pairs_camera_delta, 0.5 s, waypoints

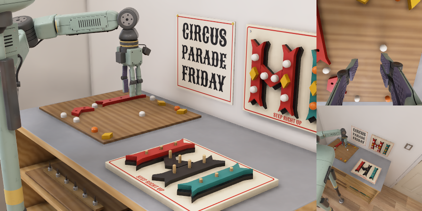R -97 -57 1718, 1 96 29, 61 22 -76, 48. Base. Camera 556, -1 -95 -30

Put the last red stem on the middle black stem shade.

position x=-60 y=-17 z=+145 rotation rx=+0.4 ry=+0.0 rz=-0.1 | base forward=+0 left=+0 turn_left=+0.0
